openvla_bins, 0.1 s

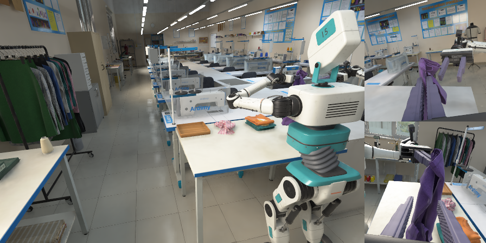R 969 -277 1423, -95 30 11, -1 -37 93, 50. L 818 -318 1414, 88 -15 45, 48 31 -82, 6. Base. Camera 743, -5 -93 -37

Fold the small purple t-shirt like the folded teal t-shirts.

125 129 129 128 128 128 99 128 128 128 128 128 128 15 128 128 128
